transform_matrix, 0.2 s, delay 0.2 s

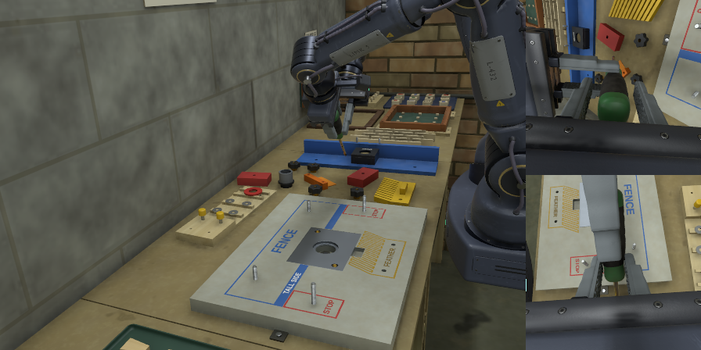R 430 50 207, 0 67 -74, 100 0 0, 26. L 429 79 229, 0 -70 -71, -1 71 -70, 50. Base. Camera 141 1087 503, 40 -85 -35, -91 -40 -6
right matrix: 0.005 1.000 -0.001 0.430 0.739 -0.002 0.674 0.050 0.674 -0.004 -0.739 0.207; gripper: 0.026
left matrix: -1.000 -0.008 -0.003 0.429 -0.004 0.714 -0.700 0.079 0.008 -0.700 -0.714 0.229; gripper: 0.050
base: 0.000 0.000 0.000

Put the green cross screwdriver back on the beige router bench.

right matrix: 0.004 1.000 -0.002 0.429 0.739 -0.002 0.673 0.050 0.673 -0.004 -0.739 0.207; gripper: 0.000
left matrix: -1.000 -0.009 -0.002 0.429 -0.005 0.714 -0.700 0.086 0.008 -0.700 -0.714 0.236
